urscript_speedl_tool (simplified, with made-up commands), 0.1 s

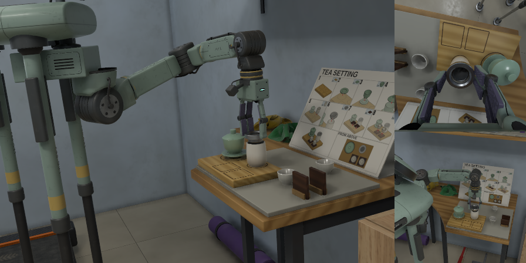R 141 289 1208, 0 100 0, -53 0 85, 59. Base. Camera 426, -2 22 97, 100 9 0

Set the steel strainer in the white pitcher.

speedl(in_tool([0.000, 0.000, 0.028, 0.00, 0.00, 0.00]), a=5)
rq_move(143)
set_base([0.000, 0.000, 0.00])
